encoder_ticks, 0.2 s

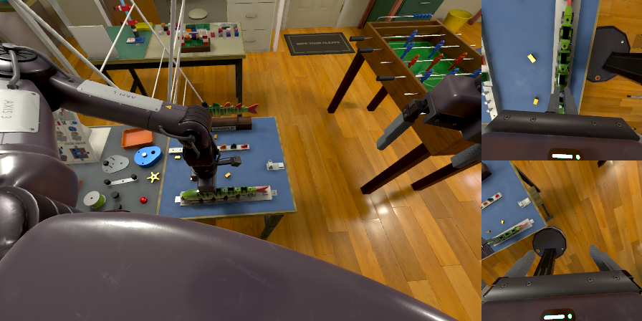R joints -17 139 44 121 -75 47 154, 386 -219 1229, 0 0 -100, 0 -100 0, 110. L joints 91 52 -117 126 -67 -15 -88, 333 191 904, 0 -1 -100, -93 -37 0, 8. Torso joints 804. Base. Head 18 59. Camera 120 21 1500, 49 16 -86, 30 -95 0
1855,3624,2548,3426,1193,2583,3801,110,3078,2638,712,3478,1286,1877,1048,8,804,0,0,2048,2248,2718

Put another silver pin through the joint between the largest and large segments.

1855,3624,2548,3426,1193,2583,3801,110,3065,2634,707,3466,1298,1866,1040,5,804,0,0,2048,2248,2718
